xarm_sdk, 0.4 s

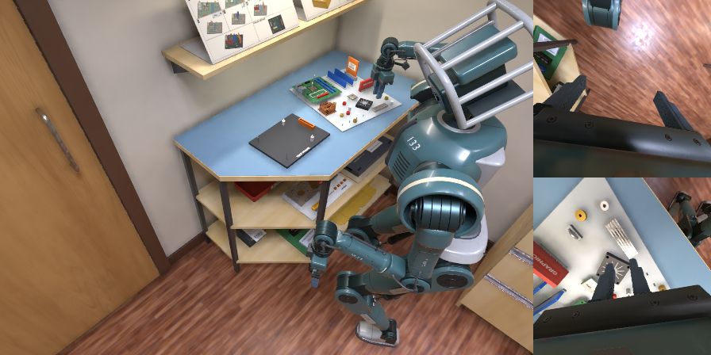R 214 -543 884, 0 0 -100, -48 88 0, 25. L 290 229 670, 0 0 -100, 0 100 0, 110. Base. Camera 274 792 1697, 22 -65 -73, -95 -31 -2
right.set_servo_cartesian([213.6, -543.0, 884.3, 179.9, 0.2, -151.3])
right.set_gripper_position(191)
left.set_servo_cartesian([290.3, 229.2, 669.9, -180.0, 0.0, -180.0])
left.set_gripper_position(850)
base.move(0.0, 0.0, 0.0)

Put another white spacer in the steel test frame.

right.set_servo_cartesian([146.3, -589.7, 861.2, 179.9, 0.1, -158.2])
left.set_servo_cartesian([290.1, 229.1, 669.6, -180.0, 0.0, -180.0])
